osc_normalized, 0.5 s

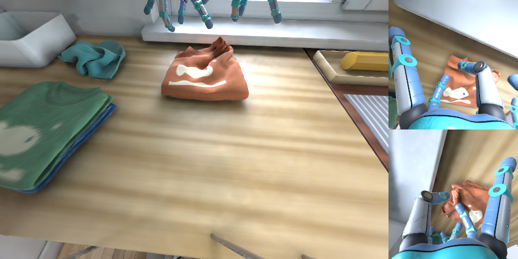R 578 -108 113, 8 2 -100, -88 47 -6, 20, tips 0 -18 121, 93 0 111, 0 15 121, -94 0 111. L 588 48 92, 8 -3 -100, 87 -48 8, 27, tips 0 20 123, 94 0 110, 0 -20 123, -96 0 108. Base. Head 0 56. Camera 149 0 240, 56 0 -83, 0 -100 0

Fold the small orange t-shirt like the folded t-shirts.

[0.055, 0.057, -0.084, -0.027, -0.007, 0.128, 0.56, 0.000, 0.000, 0.000, -0.004, 0.000, 0.004, 0.000, -0.009, -0.001, 0.000, 0.000, 0.000, 0.047, -0.051, -0.109, 0.000, 0.008, 0.134, 0.59, 0.000, 0.000, 0.000, 0.000, 0.000, 0.000, 0.000, 0.012, 0.002, 0.000, 0.000, 0.000, 0.000, 0.000, 0.000, 0.000, 0.000]
